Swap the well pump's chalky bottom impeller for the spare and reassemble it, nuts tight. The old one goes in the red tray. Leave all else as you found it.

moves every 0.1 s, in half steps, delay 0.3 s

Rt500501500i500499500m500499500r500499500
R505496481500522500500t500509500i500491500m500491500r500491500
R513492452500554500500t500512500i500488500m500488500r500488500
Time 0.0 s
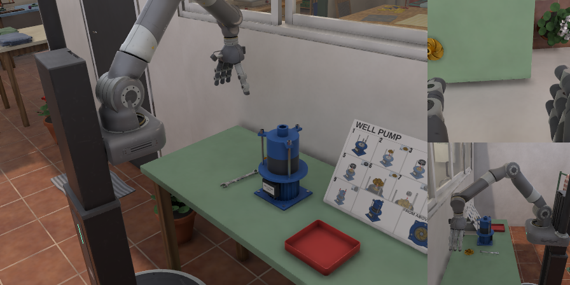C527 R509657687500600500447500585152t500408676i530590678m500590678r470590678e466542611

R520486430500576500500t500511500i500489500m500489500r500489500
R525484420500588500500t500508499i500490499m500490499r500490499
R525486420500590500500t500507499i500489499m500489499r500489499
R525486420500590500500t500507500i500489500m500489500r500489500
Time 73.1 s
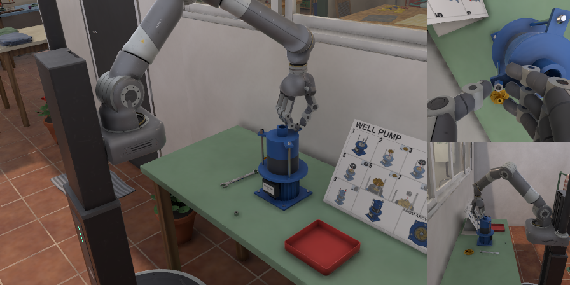C527 R560659587499600500404499472019t500478676i530518678m500520678r470519678e475544604

R500500500500496500500t500504500r500496500
R500500500500488500500t500504500i500496500m500496500r500496500
R500500500500474500500t500501500i500499500m500501500r500501500
R500500500500442500500t500503499m500499500r500500499
R500500500500410500500t500505498i500498499m500497499r500499499
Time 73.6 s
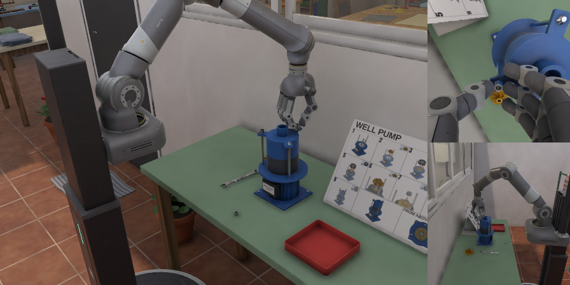C527 R560659587499600500405499470011t500481676i530515678m500516678r470516678e475544604

R500500498500396500500t500506497m500496498r500497499
R500500498502396500500t500507497i500497498m500495498
R500498500502396500500
R500498498500394500500i500499500
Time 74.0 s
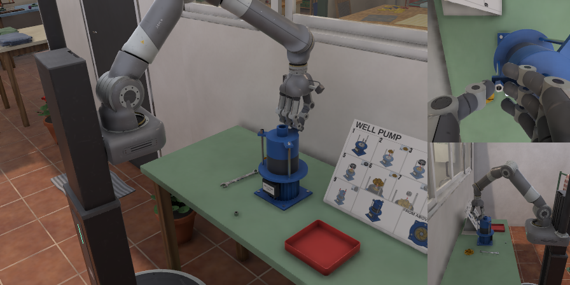C527 R560659587500600499440499420010t500483675i530512677m500516678r470514677e475541597

R500500498500394500500m500494498
R500500498500394500500
R500498498500396500500t500504499
R500498498500396500500
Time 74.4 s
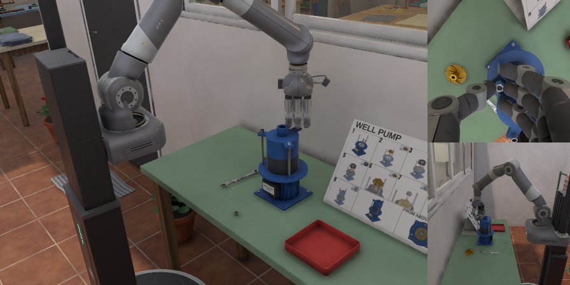C527 R560659587500600499516499401009t500484675i530511677m500516678r470512676e476538589

R500500498500394502500
R500500500500394502500t500505498
R500500500502396502500r500499500
R500500500502396500500
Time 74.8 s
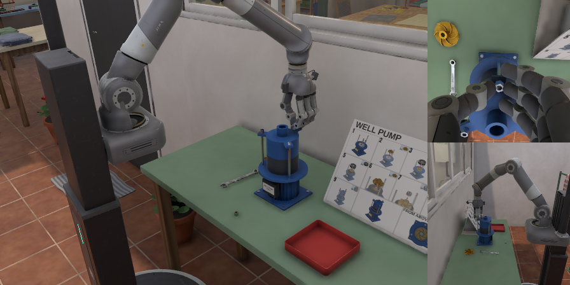C527 R560659587500600499577499436009t500483675i530511677m500516678r470512676e477537582

R500500500500396500500
R500498500500394500500
R502500500500394502500m500494498
R500500500500394502500
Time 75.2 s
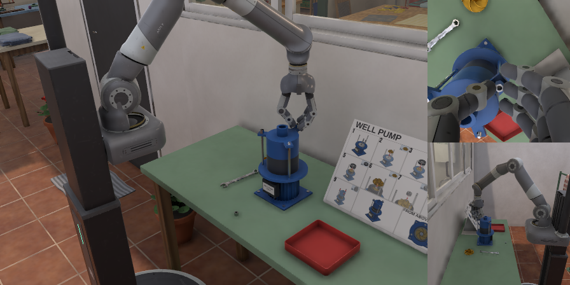C527 R560659587500600499598500521009t500484675i530511677m500516678r470511676e478536576

R500500500500396500500i500499500
R500500500502396500500
R500500502500394500500
R500500502500394500500m500493498
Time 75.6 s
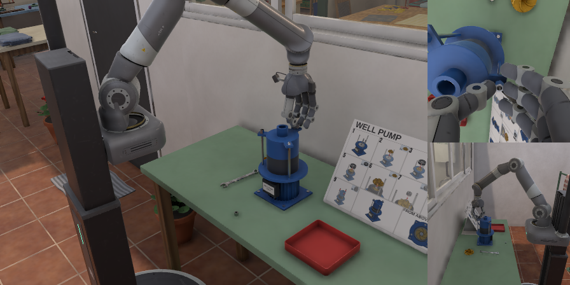C527 R560659586500600499561501580009t500484675i530511677m500516678r470511676e479536570

R500500500500396502500
R500500500500396502500e507508465
R500500500500394500500
R498500500500402500500
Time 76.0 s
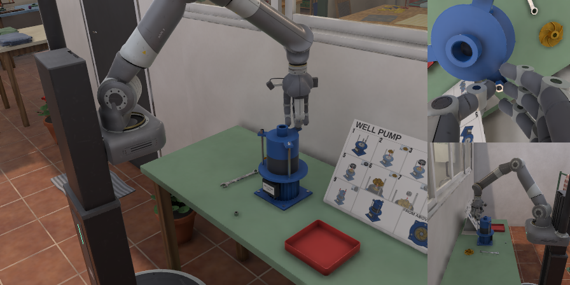C527 R560659586500600500484500599009t500484675i530510677m500516678r470511676e480537564

R498500502500440500500t500505499
hold
R498500500500498500500
hold
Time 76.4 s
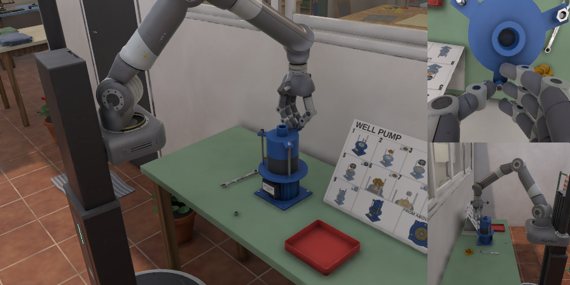C527 R560659587500600499420500560009t500484675i530510677m500516678r470511676e481538558

Rt500504498m500495498
R500500500500502502500t500501499m500498499
R500500500500506502500t500499500i500501500m500501500r500501500
R498498500500516500500t500498500i500503500m500502500r500503500
R498494500500532498500t500496500i500504500m500503500r500504500
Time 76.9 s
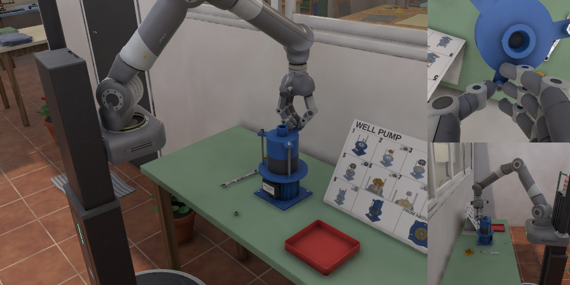C527 R560659587500600499420500560009t500483675i530510677m500516678r470511676e481539558

R500492500500562500500i500504500m500503500r500504500
R500492500500590500500i500504500
R500494500500604500500i500505501r500503501
R500498500500606500500i500505501r500503501
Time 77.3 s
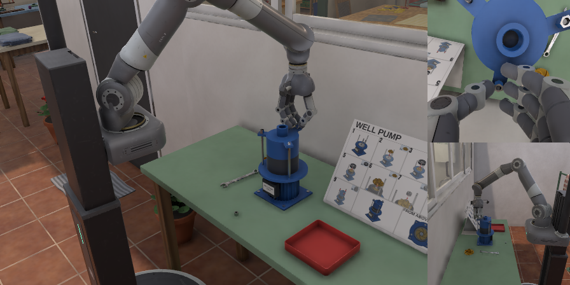C527 R560658587500600500433500574014t500481675i530513677m500518678r470514676e480538560

R500498500500606500500r500503501
R500500500500604500500
R500500500498604500500r500502501
R500500500498604500500
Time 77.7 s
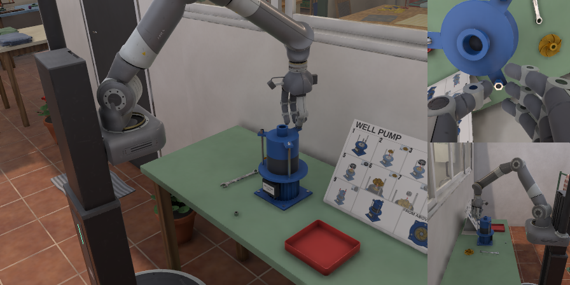C527 R560657587499600500505500600017t500479675i530518678m500520678r470517677e479536566

R500500500500604498500
R500500500500606498500
R500500500500606500500
R500500500500604500500
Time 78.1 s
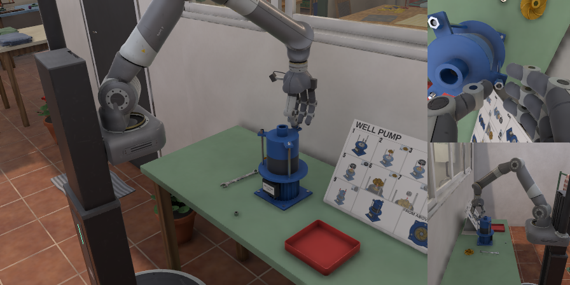C527 R560657587500600500582500558017t500479675i530519678m500520678r470519678e478536572

R500502500500604500500
R500500500500604500500
R500500500498604500500
R500500500498606500500
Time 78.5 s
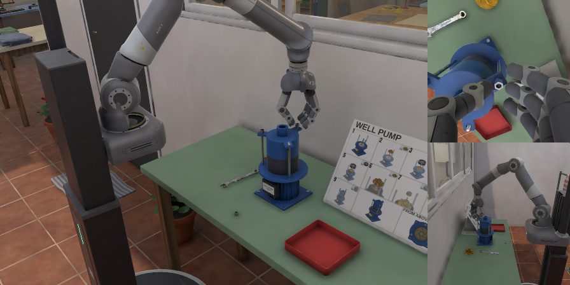C527 R560657587500600500600500491017t500479675i530519678m500520678r470519678e477536578

R498500500500604498500
R498500500500604498500
R500500500500604500500
R502500500500606500500
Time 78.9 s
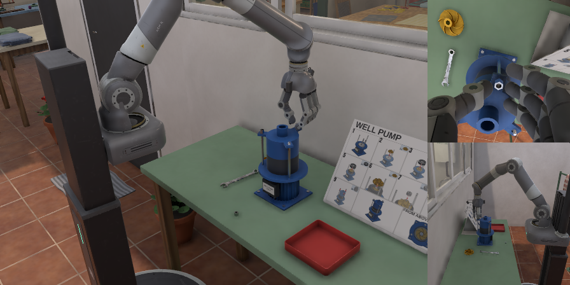C527 R560657587500600500554500416017t500479675i530519678m500520678r470519678e476537585

R500500500498606500500
R498500500498604500500
R498506502500604498500e498510531
R500508500500604498500
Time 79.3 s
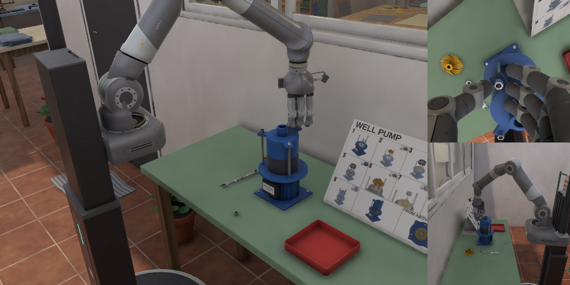C527 R560657586499600500476499403017t500479675i530519678m500520678r470519678e475539592

R500508498500606500500
R500508500500598500500
R500504502500560500500
hold
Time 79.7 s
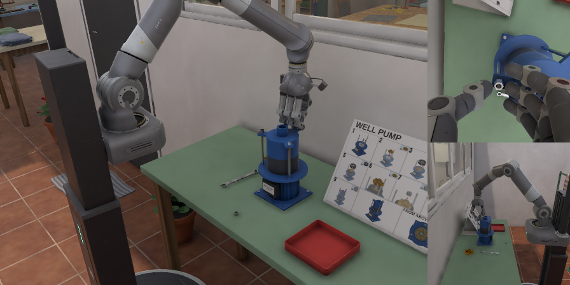C527 R560658587500600500419500441018t500479675i530519678m500520678r470519678e475542600

Ri500502501
Ri500503501
Rt500503501i500498501m500495500r500496500
Rt500504501i500496501m500494500r500495500
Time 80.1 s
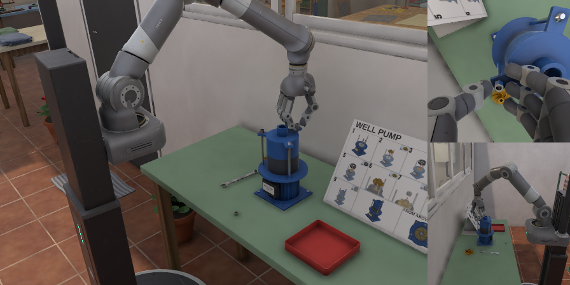C527 R560659587500600500403500475018t500479675i530517677m500520678r470519678e475543603

R500500500500496500500r500495500
R500500500500488500500t500502500i500499500m500499500r500499500
R500500500500474500500t500503498i500499499m500499499r500499499
R500500500500442500500t500505497i500498498m500497498r500499498
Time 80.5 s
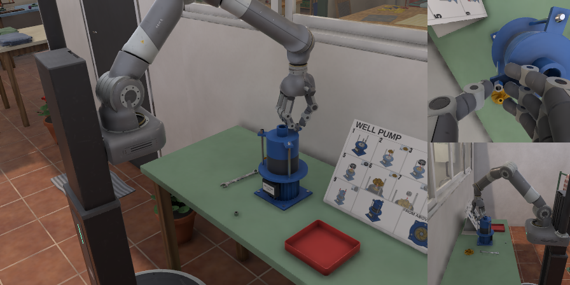C527 R560659587499600500404499474012t500481676i530515679m500516678r470516678e475543603

R500500500500410500500t500507497m500496498r500497499
R500500498500396500500i500498499
R500498498500394500500m500495499
R500498498500394500500
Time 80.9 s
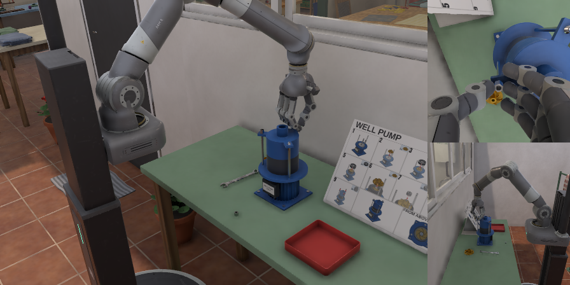C527 R560659587499600500418499443010t500482675i530513677m500516678r470514677e475541598

R500498498502396500500i500499500
R500500498502394500500t500506498i500499500m500493498
R500500498500394500500
R500498498500396500500i500499500m500494498r500499500
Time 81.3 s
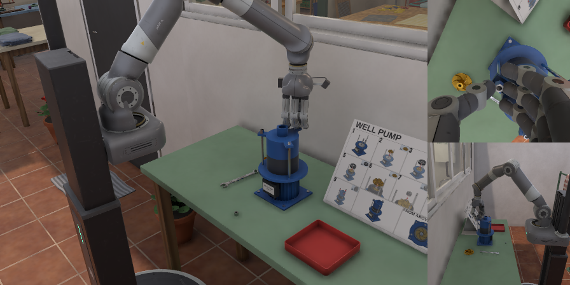C527 R560659587500600499494499400009t500484675i530511677m500516678r470511677e476539590

R500500500500394502500r500499500
R500500500500394502500
R500498500502396500500i500499500m500493498
R500498500502394500500
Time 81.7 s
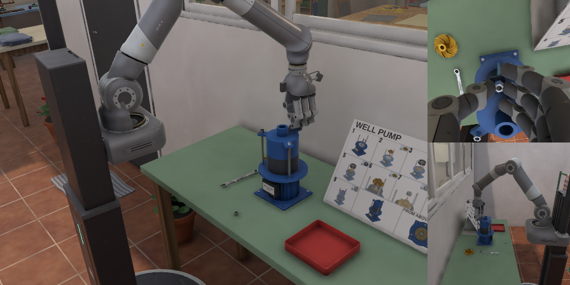C527 R560659587500600499569500427009t500484675i530511677m500516678r470511677e477537583

R500500500500394500500
R502500500500394502500
R500500500500394502500
R500500500500394500500
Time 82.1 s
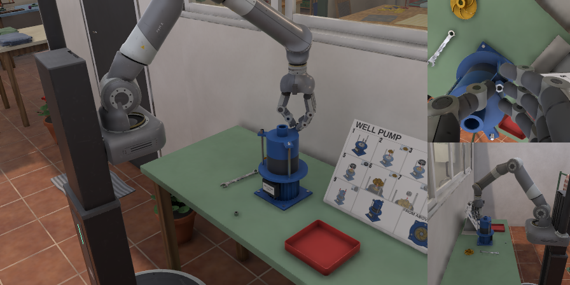C527 R560659587500600500600500500009t500484675i530510677m500516679r470511677e477536577

R500500500500396500500
R500500500500394502500
R500500500500394502500
R500500500500396500500
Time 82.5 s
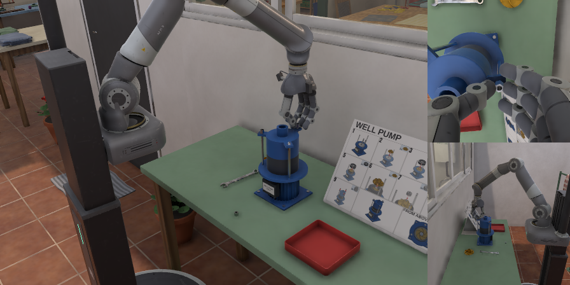C527 R560659586500600499569500572009t500484675i530510677m500516679r470511677e478536570

R498500502500394500500
R498500502500394502500
R500500500500394502500e507508465
R498500500500394500500
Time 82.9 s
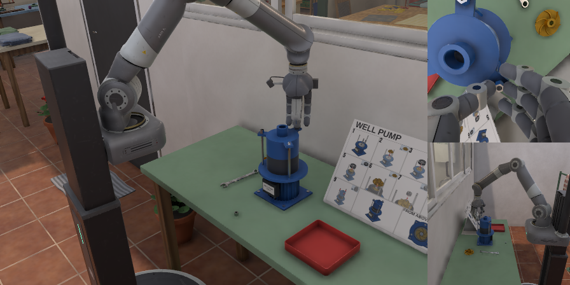C527 R560659586500600499505501600009t500484675i530510677m500516679r470511677e480537565

R498500500500402500500
R498500500500440502500
hold
R498500500500498500500
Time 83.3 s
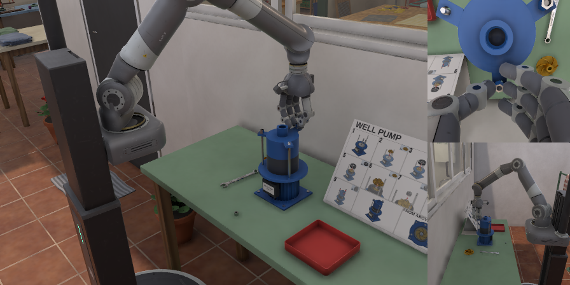C527 R560659587500600499431501573009t500483675i530510677m500516679r470511677e481538558

hold
Rt500504499m500494498
R498500500500504500500t500502499m500498499
R498500500500508500500t500499500i500501500m500501500r500501500
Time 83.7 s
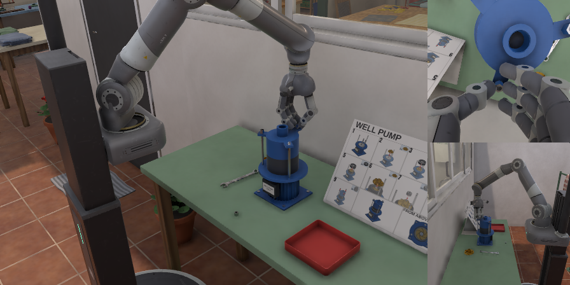C527 R560659587500600499419500559009t500483675i530510677m500515679r470511677e481539557

R498498500500518500500t500498500i500503500m500502500r500503500
R500494500500532500500t500497500i500504500m500504500r500504500
R500492500500562500500t500497500i500504500m500504500r500504500
R500490500500592500500i500504500m500504500r500504500
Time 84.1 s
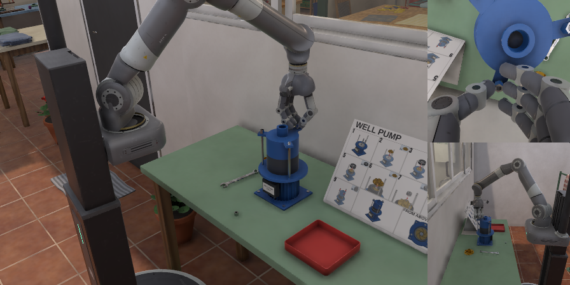C527 R560659587500600499422500562011t500482676i530510677m500516679r470511677e481538558

R500494500500606500500i500505501m500502500r500504501
R500498500500608500500i500505501r500504501
R500500500500606500500m500499499
R500500500500606500500
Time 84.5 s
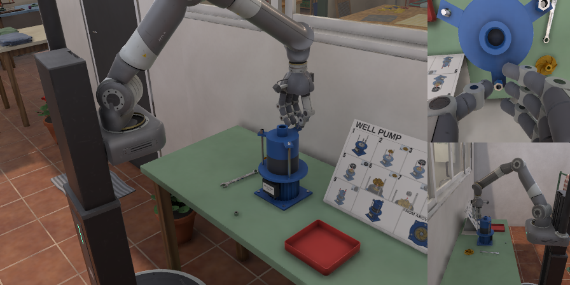C527 R560657587500600500466500594018t500479676i530514677m500520679r470515677e479537562

R500504500498606500500i500502501
R500506500498606500500r500501500
R500508500500606498500
R500508498500598498500
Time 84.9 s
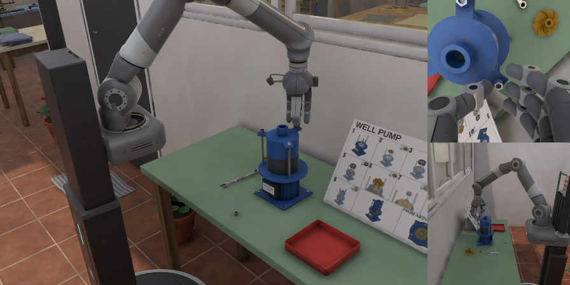C527 R560657587499600500554501584017t500479676i530519678m500519678r470518678e479536568

R498504498500562500500
R500502500
R500500500500502500500
R500500500
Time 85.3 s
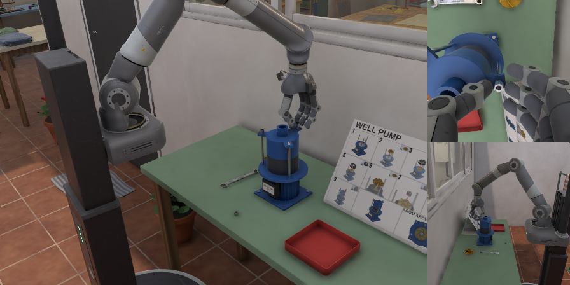C527 R560659586500600500594500534017t500479676i530520678m500519678r470519678e478537574

Rt500504500i500495500m500497500r500497500
R500500500500498500500t500505500m500496500r500496500
R500500500500494500500t500505500i500494500m500496500
R500500500500488500500t500504500i500496500m500496500r500496500
R500500500500476500500t500501499i500499499m500499500r500501500
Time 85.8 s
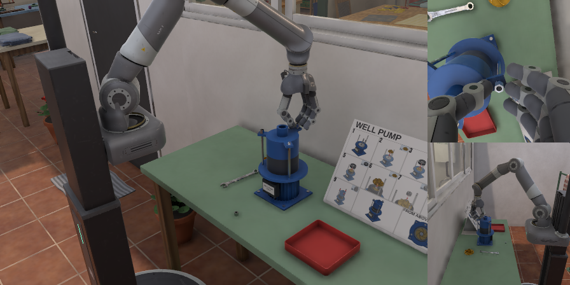C527 R560659587500600500595500531015t500480676i530518678m500518678r470518678e478537574

R500500500500446500500t500504498i500499499m500498499r500500499
R500500500500416500500t500506497i500498498m500497498r500499499
R500500500500404500500t500507497r500497499
R500498500500402500500m500496499
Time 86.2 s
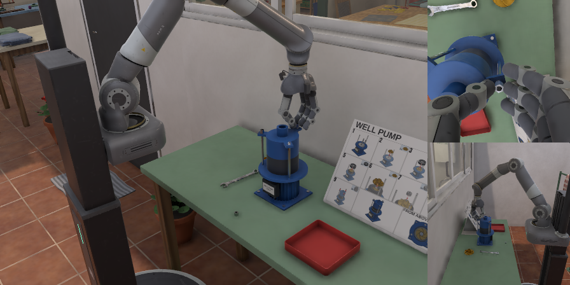C527 R560659587500600500589500546011t500482676i530513678m500516678r470515678e478537572

R500498500500402500500i500499500
R500498502500404500500i500499500
R500498502500404502500
R500500502500402502500m500495498
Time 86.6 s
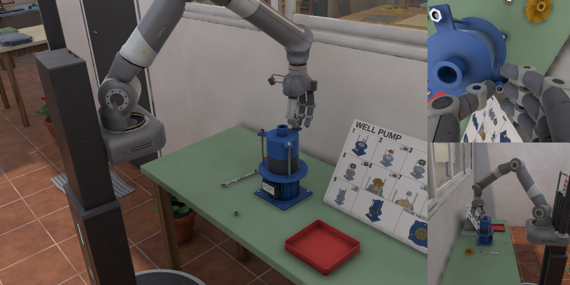C527 R560659586500600499527500596009t500484675i530512676m500517678r470513677e479537566

R500500502500402500500
R500500500500404500500
R498500500500404500500
R498500502500410502500
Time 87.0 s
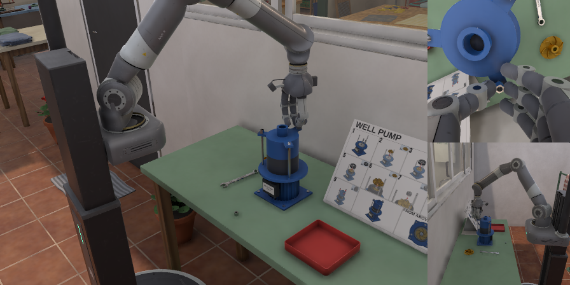C527 R560659586500600499455500589009t500484675i530511676m500517678r470513677e480538561

R498498502500444502500t500505499
R498496500500480500500m500495498
R498490500
R498488502i500499500
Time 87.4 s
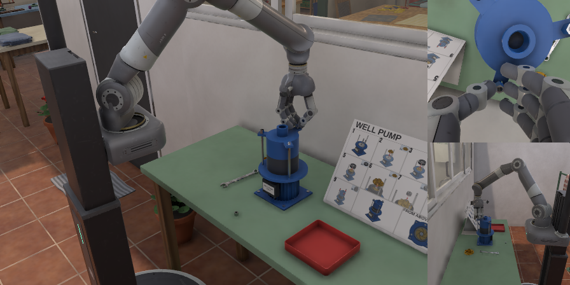C527 R560659586499600499412500547009t500484675i530511676m500517678r470513677e481539557

Rm500493498
R500498500r500499500
hold
hold
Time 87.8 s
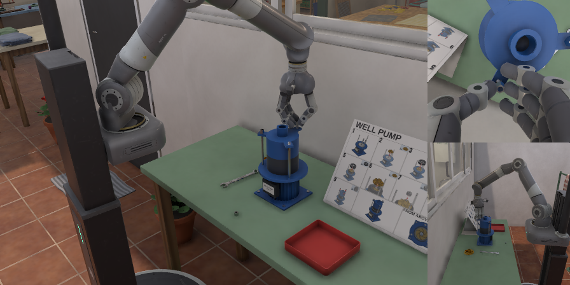C527 R560657587500600499411500546009t500485675i530511676m500518678r470513677e480538557

R495468495500520500500
R486436486500542500500
R463432467500556500500
R442450446500564500500
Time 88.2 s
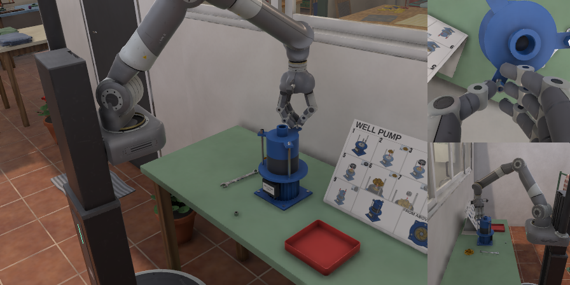C527 R560654586500600499414500551009t500485675i530510676m500517678r470512677e479537557

R430478435500566500500
R423502428500568502500
R421520430500568502500
R425528430500568500500i500499500m500492497
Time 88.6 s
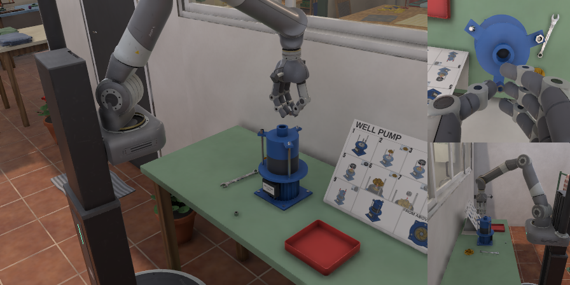C527 R549643576501600499446501584009t500485675i530510676m500517678r470512677e463527557

R426534432500566500500
R426540434500566502500
R430548435500568502500
R435554439498568502500
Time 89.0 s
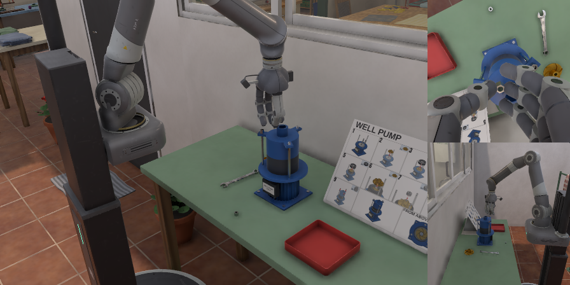C527 R534648562501600500489500599009t500485675i530510676m500517678r470512677e451522557

R437562442498566500500
R442570448500566500500
R449580453500568500500e533512473
R456586458498568500500
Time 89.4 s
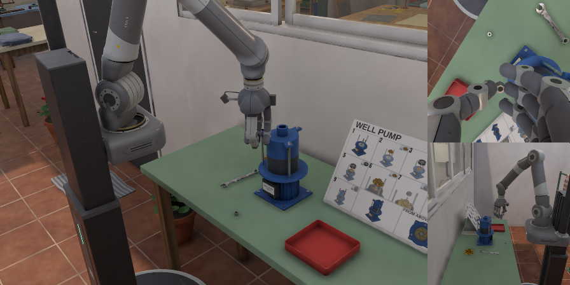C527 R517661547500600500546500589009t500485675i530509676m500517678r470512677e449521556

R463592465498566500500
R468596472498566500500
R475600477500568500500
R481600482500566498500
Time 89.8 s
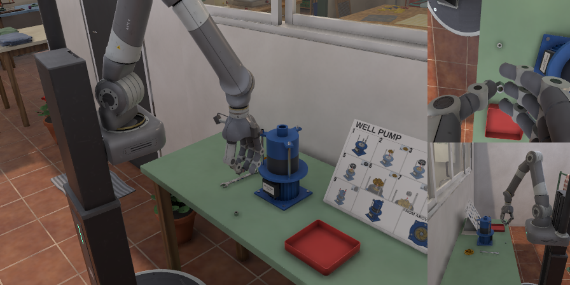C527 R507680538499600500584500554009t500485675i530509676m500517678r470512677e459526550

R486598488498564498500
R491592493498558498500
R498574498498546498500
R500554498500534498500
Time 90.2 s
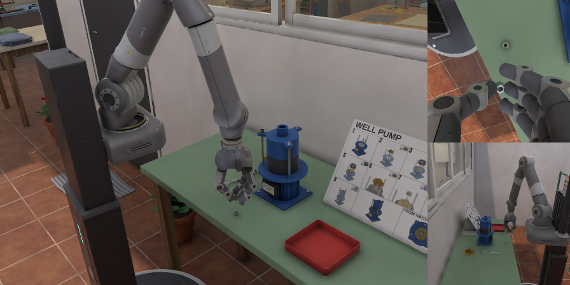C527 R502700534499600500599501512009t500485675i530509676m500517678r470512677e478538544

R498538500500518498500
R500526502500506500500
R502516502
R500512500
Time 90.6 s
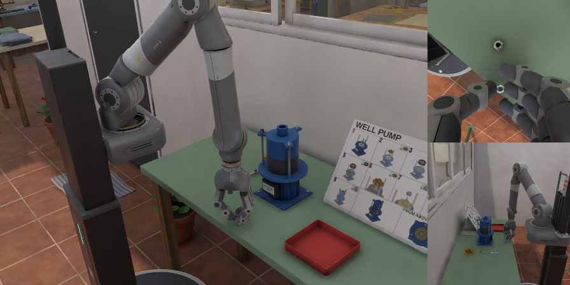C527 R501715533499600500598501479009t500485675i530509676m500517678r470512677e488549540

hold
R500502500m500491497
hold
hold
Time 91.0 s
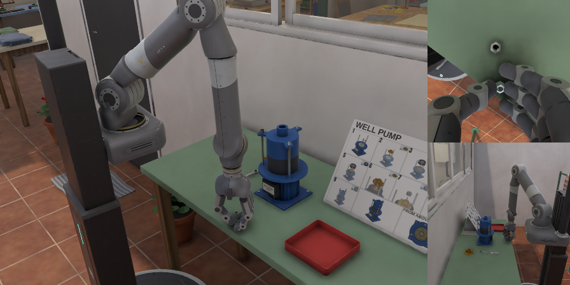C527 R501719533499600500598501478009t500485675i530509676m500517678r470512677e490551539

Rt500503499m500493497
Rt500501500m500498499
Rt500499500i500501500m500501500r500501500
Rt500498500i500503500m500502500r500503500
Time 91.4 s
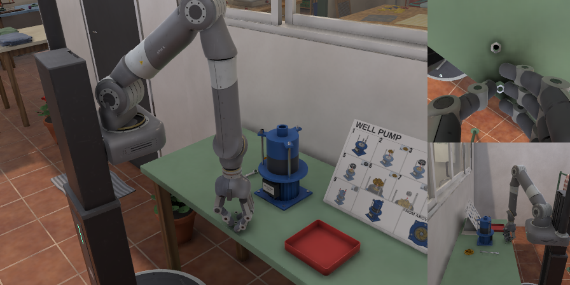C527 R501719533499600500598501479009t500485675i530509676m500517678r470512677e490551539

Rt500496500i500504500m500503500r500504500
Rt500495500i500505500m500504500r500505500
Rt500494500i500508501m500504500r500506501
Rt500495500i500508501m500501500r500505501
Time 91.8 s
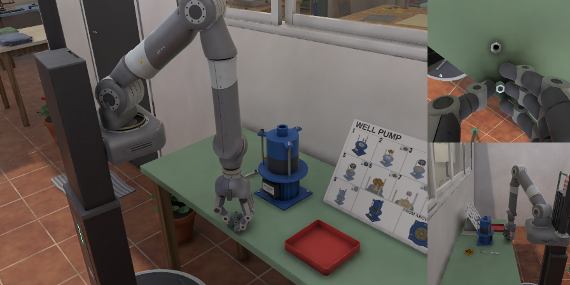C527 R501719533499600500598501479013t500483676i530511676m500519678r470514676e490551539

Rr500504501
Rt500498500i500504501r500503501
hold
hold
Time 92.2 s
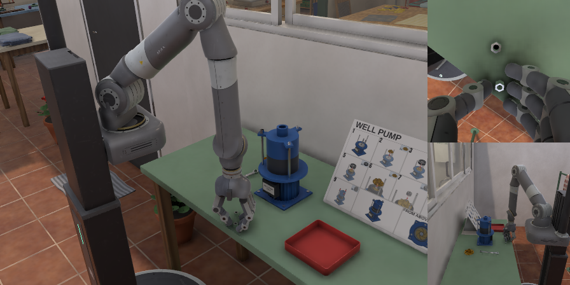C527 R501719533499600500598501479021t500477676i530520678m500522678r470521678e490551539

R500492500
R500464502500508500500
R501434504500516500500
R506412511500532498500
R511402519500550500500
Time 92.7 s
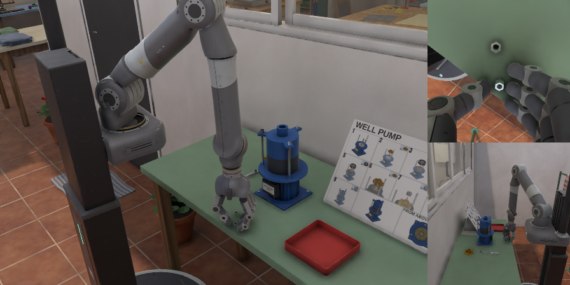C527 R502713533499600500597500475022t500477676i530521678m500522678r470521678e488548540

R519400532500558502500
R524404543500558502500e428444577
R529410550500556500500e428454559
R529416550500556500500e435464556
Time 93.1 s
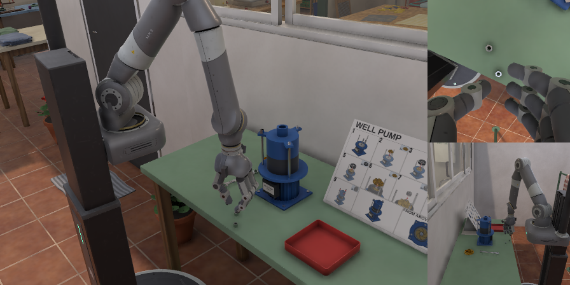C527 R505692539500600500581500441022t500477676i530521678m500522678r470521678e474533556

R533422558500556502500e443474551
R538424565500556502500
R540424567500556502500
R540426569500558502500
